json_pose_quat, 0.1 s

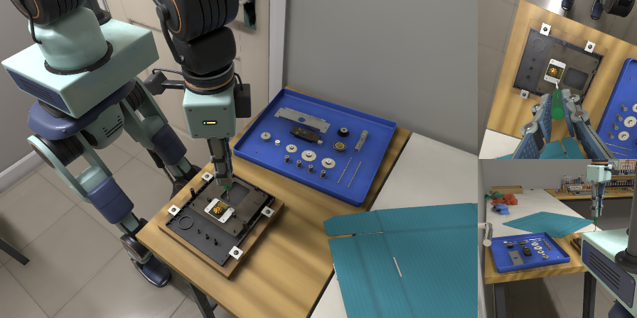R 472 -76 165, 1 0 -100, -53 85 0, 16. Base. Camera 701 -335 585, -39 52 -75, 84 54 -6
{"arm": {"position": [0.472, -0.076, 0.165], "rotation": [0.003, -0.273, 0.962, -0.002], "gripper": 0.016}, "base": [0.000, 0.000, 0.000]}

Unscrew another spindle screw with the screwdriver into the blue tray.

{"arm": {"position": [0.472, -0.076, 0.163], "rotation": [0.003, -0.229, 0.973, -0.002], "gripper": 0.000}}
